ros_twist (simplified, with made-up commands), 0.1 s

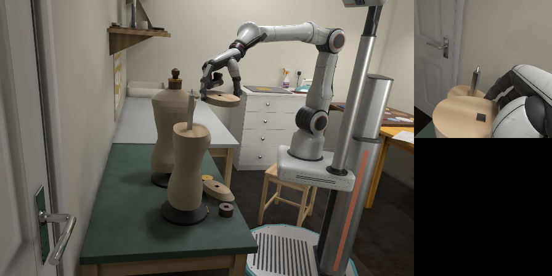R 437 422 407, -16 38 -91, 82 56 10, 75, tips 22 1 177, 21 130 178, 9 64 89, -14 60 80, -31 60 72. Base. Camera 280 1464 608, 17 -93 -32, -97 -21 8

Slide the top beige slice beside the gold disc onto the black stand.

twist: {linear: {x: 0.077, y: 0.141, z: 0.183}, angular: {x: 0.06, y: -0.03, z: -0.60}}
gripper: {position: 0.060}
thumb: {thumb_x: 0.000, thumb_y: 0.000, thumb_z: 0.000}
index: {index_x: 0.000, index_y: 0.000, index_z: 0.000}
middle: {middle_x: 0.000, middle_y: 0.000, middle_z: 0.000}
ring: {ring_x: 0.000, ring_y: 0.000, ring_z: 0.000}
little: {little_x: 0.000, little_y: 0.000, little_z: 0.000}
cmd_vel: {linear: {x: 0.000, y: 0.000}, angular: {z: 0.00}}
